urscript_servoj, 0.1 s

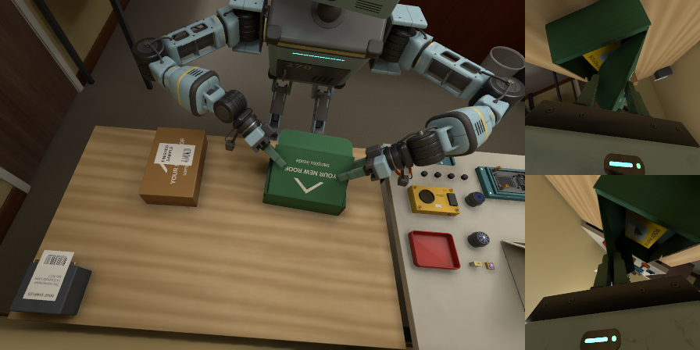R joints 119 53 -85 119 -102 31 -39, 546 -68 147, 43 77 -47, -73 -1 -68, 7. L joints 132 52 -96 104 -54 49 -80, 541 116 136, 9 -75 -65, 84 -29 46, 47. Torso joints 293. Base. Camera 954 -96 805, -48 -3 -88, -15 99 5
servoj([2.0829, 0.9194, -1.4795, 2.0849, -1.7769, 0.5406, -0.6893]) # right
rq_move(240) # right
servoj([2.3023, 0.9092, -1.6738, 1.8222, -0.9458, 0.8469, -1.4019]) # left
rq_move(147) # left
set_torso([0.293])
set_base([0.000, 0.000, 0.0000])

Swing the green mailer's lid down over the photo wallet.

servoj([1.9669, 0.9596, -1.4615, 2.1747, -2.1332, 0.4631, -0.5504]) # right
rq_move(252) # right
servoj([2.3145, 1.0037, -1.6870, 1.8846, -0.9456, 0.8550, -1.4852]) # left
rq_move(125) # left
set_torso([0.296])
set_base([0.000, 0.000, 0.0001])
